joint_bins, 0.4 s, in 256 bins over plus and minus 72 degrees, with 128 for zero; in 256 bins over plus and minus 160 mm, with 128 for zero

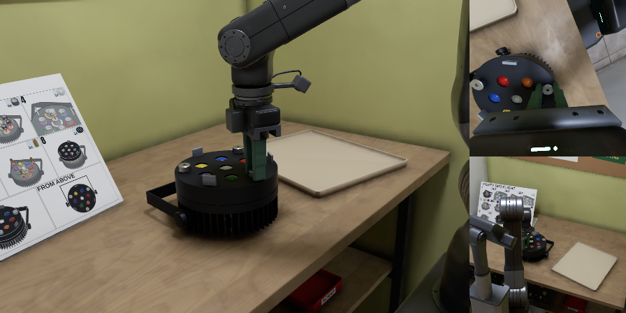R joints -26 18 100 0 62 142, 430 110 118, 0 0 -100, -90 44 0, 21. Torso joints 401. Base. Camera -48 677 414, 64 -69 -34, -74 -67 -4

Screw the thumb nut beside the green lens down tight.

128 128 128 128 128 169 0 128 128 128 128
